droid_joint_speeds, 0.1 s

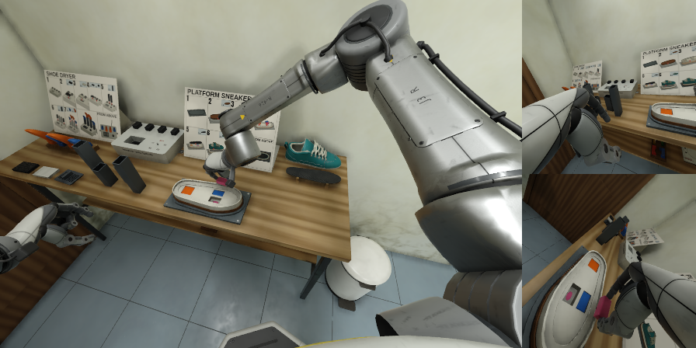R joints 102 34 -114 94 -128 26 -125, 633 11 96, 22 -11 -97, 58 81 4, 23, tips 14 22 134, 17 75 135, 7 47 70, -11 45 61. L joints 49 105 -96 138 -26 -36 146, 481 351 171, 32 -34 -89, -94 -25 -24, 31, tips 13 -18 134, 16 -84 135, 7 -47 80, -11 -43 71. Torso joints 712. Base. Camera 133 -16 631, 67 -16 -73, -23 -97 0

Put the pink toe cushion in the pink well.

[-0.08, -0.07, 0.15, 0.18, -0.27, 0.11, 0.05, 0.92, 0.010, -0.001, -0.004, 0.000, 0.000, 0.000, 0.000, 0.011, -0.004, 0.000, 0.014, -0.002, 0.00, -0.01, 0.00, 0.01, 0.01, -0.01, -0.01, 0.69, 0.000, 0.000, 0.000, 0.000, 0.000, 0.000, 0.000, 0.000, 0.000, 0.000, 0.000, 0.000, 0.001, 0.000, 0.000, 0.00]
